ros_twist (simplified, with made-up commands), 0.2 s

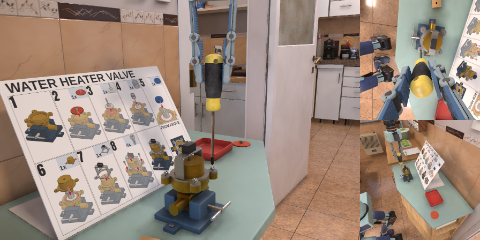R 433 202 1115, 0 0 -100, 96 27 0, 33. Base. Camera 240 718 1157, 44 -87 -23, -90 -44 -3

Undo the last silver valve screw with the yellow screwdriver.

twist: {linear: {x: 0.004, y: 0.005, z: -0.001}, angular: {x: 0.00, y: 0.00, z: -2.23}}
gripper: {position: 0.023}
cmd_vel: {linear: {x: 0.000, y: 0.000}, angular: {z: 0.00}}
